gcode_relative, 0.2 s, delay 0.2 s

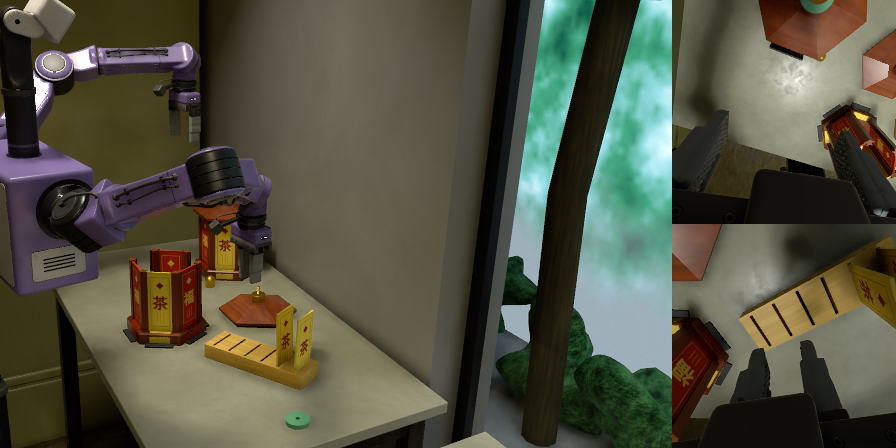R 457 -245 214, 0 1 -100, 4 -100 -1, 29. L 580 260 437, 0 0 -100, 0 -100 0, 94. Base. Camera -452 -1529 885, 64 70 -32, 75 -66 5

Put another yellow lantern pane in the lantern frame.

T1 G91 G1 X5.2 Y-36.2 Z-5.3 A0.0 B0.0 C5.2 S29.5
